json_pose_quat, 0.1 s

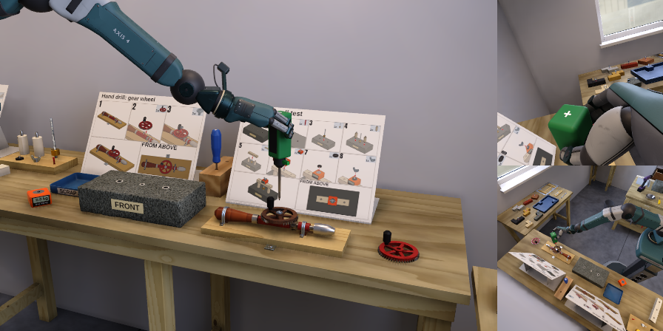R 796 374 280, 32 76 -57, 92 -39 0, 36, tips 15 21 124, 21 72 125, 4 72 125. Base. Camera 1134 -683 557, -35 88 -32, 93 37 0
{"arm": {"position": [0.796, 0.374, 0.280], "rotation": [0.255, -0.738, -0.490, -0.388], "gripper": 0.036, "thumb": [0.015, 0.021, 0.124], "index": [0.021, 0.072, 0.125], "middle": [0.004, 0.072, 0.125]}, "base": [0.000, 0.000, 0.000]}

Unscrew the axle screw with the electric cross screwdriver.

{"arm": {"position": [0.799, 0.375, 0.263], "rotation": [0.258, -0.741, -0.484, -0.388], "gripper": 0.022, "thumb": [0.019, 0.054, 0.113], "index": [0.020, 0.051, 0.119], "middle": [0.005, 0.059, 0.121]}}
